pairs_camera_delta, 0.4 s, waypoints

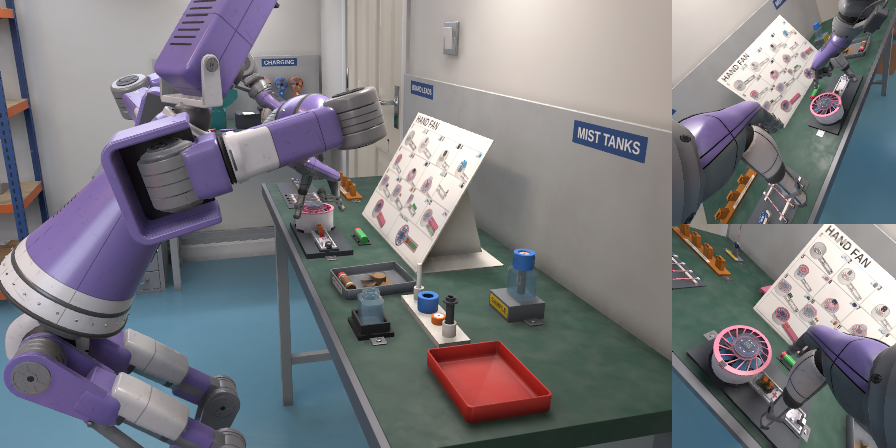R -35 -32 1409, 1 95 31, 88 -15 44, 70, tips 16 -11 123, 15 103 125, 7 44 74, -10 40 66. L -144 -209 1604, 1 95 31, -93 -10 36, 96, tips 15 12 123, 21 -106 124, 4 -106 125, -13 -107 122. Base. Camera 480, -1 -95 -31

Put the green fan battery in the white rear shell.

R: position x=+9 y=+0 z=+0 rotation rx=+0.0 ry=+1.4 rz=+0.5 grip=-3 thumb thumb_x=-1 thumb_y=+1 thumb_z=+0 index index_x=+0 index_y=-3 index_z=+1 middle middle_x=+0 middle_y=+0 middle_z=+0 ring ring_x=+0 ring_y=-1 ring_z=+0
